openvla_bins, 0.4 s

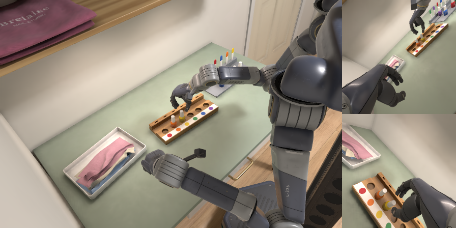R 46 -30 1144, 4 69 72, -84 -36 40, 33, tips 15 23 124, 24 71 125, 6 71 125, -10 40 66, -22 39 60. L -30 194 860, 4 65 75, 47 65 -59, 21, tips 15 -28 124, 23 -65 125, 6 -65 125, -10 -40 66, -21 -39 59. Base. Camera 895, -8 -71 -70

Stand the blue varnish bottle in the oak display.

128 126 126 128 128 128 89 128 128 128 128 128 128 128 128 128 128 128 128 128 128 128 128 128 128 128 128 128 57 128 128 128 128 128 128 128 128 128 128 128 128 128 128 128 128 128 128
